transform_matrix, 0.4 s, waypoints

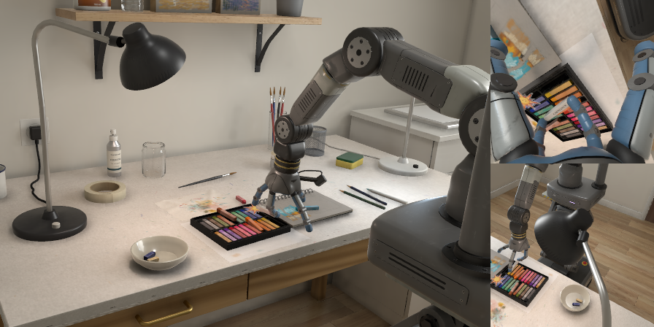R 512 45 51, 14 1 -99, -23 97 -3, 82, tips 0 -97 106, 96 0 108, 0 -1 116, -72 0 122. Camera -402 767 560, 79 -53 -31, -55 -84 5
matrix: -0.962 -0.232 0.144 0.512 -0.234 0.972 0.008 0.045 -0.142 -0.026 -0.990 0.051; gripper: 0.082; thumb: 0.000 -0.097 0.106; index: 0.096 0.000 0.108; middle: 0.000 -0.001 0.116; ring: -0.072 0.000 0.122

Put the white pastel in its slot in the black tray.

matrix: -0.987 -0.034 0.159 0.521 -0.037 0.999 -0.012 0.025 -0.159 -0.017 -0.987 0.026; gripper: 0.083; thumb: 0.000 -0.098 0.105; index: 0.098 0.000 0.106; ring: -0.068 0.000 0.123
